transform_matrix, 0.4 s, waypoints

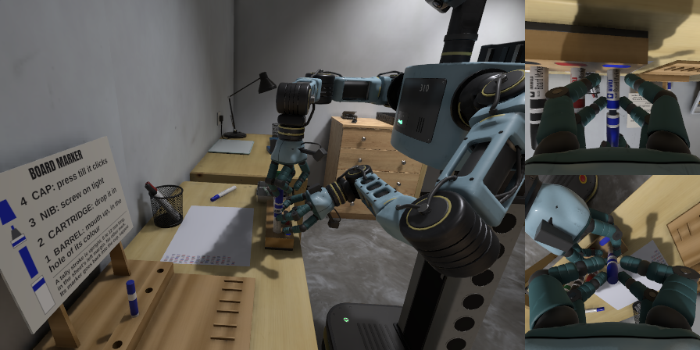R 440 113 153, 0 1 -100, 62 79 1, 16, tips 19 -16 109, 19 16 109, -19 14 130, -19 -14 129. L 441 99 70, 86 8 -50, -9 100 -1, 30, tips 19 23 131, 19 -23 131, -19 -14 129, -19 16 130. Base. Camera 490 722 415, 1 -94 -34, -100 -3 4
right matrix: -0.788 0.616 0.002 0.440 0.616 0.788 0.007 0.113 0.003 0.006 -1.000 0.153; gripper: 0.016; thumb: 0.019 -0.016 0.109; index: 0.019 0.016 0.109; middle: -0.019 0.014 0.130; ring: -0.019 -0.014 0.129
left matrix: -0.494 -0.092 0.865 0.441 -0.052 0.996 0.076 0.099 -0.868 -0.008 -0.497 0.070; gripper: 0.030; thumb: 0.019 0.023 0.131; index: 0.019 -0.023 0.131; middle: -0.019 -0.014 0.129; ring: -0.019 0.016 0.130
base: 0.000 0.000 0.000

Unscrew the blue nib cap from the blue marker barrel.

right matrix: -0.873 0.488 -0.001 0.439 0.488 0.873 0.006 0.112 0.004 0.005 -1.000 0.154; middle: -0.019 0.000 0.123; ring: -0.019 0.000 0.123
left matrix: -0.494 -0.092 0.865 0.442 -0.053 0.996 0.076 0.099 -0.868 -0.008 -0.496 0.070; middle: -0.019 0.000 0.123; ring: -0.019 0.002 0.125
